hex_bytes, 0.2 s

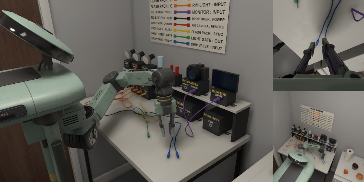R 104 529 820, 6 99 -8, 99 -5 9, 23. Base. Camera 630, -2 37 93, 100 6 0

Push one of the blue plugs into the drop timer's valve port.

76480999B8B280FAA6CFC800800800
